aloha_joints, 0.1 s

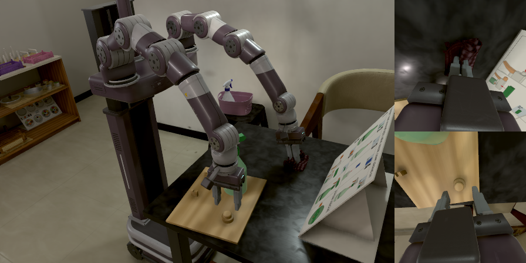R joints 13 62 34 43 0 40 -111, 544 -303 829, 0 0 -100, 99 13 0, 53. L joints -12 85 12 43 2 25 101, 618 69 771, 25 -6 -97, 97 2 25, 8. Torso joints 792. Base. Camera 926 -914 1488, -53 69 -49, 82 56 -10
[-0.205, 1.488, 0.208, 0.752, 0.031, 0.430, 1.757, 0.08, 0.232, 1.086, 0.593, 0.759, 0.002, 0.705, -1.939, 0.57, 0.792, 0.000, 0.000, 0.000]

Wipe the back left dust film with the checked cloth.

[-0.180, 1.497, 0.213, 0.751, -0.002, 0.430, 1.766, 0.06, 0.231, 1.088, 0.591, 0.757, 0.001, 0.708, -1.938, 0.57, 0.791, 0.000, 0.000, 0.000]
